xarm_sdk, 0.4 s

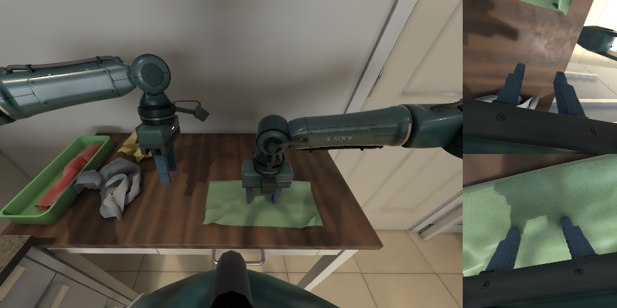R 398 -81 866, -1 -1 -100, 0 -100 1, 56. L 398 144 970, -25 0 -97, -97 -1 25, 40. Base. Head 0 42. Camera 113 0 1282, 74 0 -67, 0 -100 0
right.set_servo_cartesian([398.4, -81.4, 865.9, 179.7, 0.5, 0.0])
right.set_gripper_position(436)
left.set_servo_cartesian([398.4, 144.2, 970.4, 165.4, 0.2, -89.7])
left.set_gripper_position(313)
base.move(0.0, 0.0, 0.0)
head.move(0.0, 41.9)

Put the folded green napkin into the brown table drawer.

right.set_servo_cartesian([398.5, -81.2, 858.6, 179.7, 0.5, -0.1])
left.set_servo_cartesian([398.5, 144.2, 970.4, 165.3, 0.2, -89.6])
base.move(0.0, -0.1, 0.0)
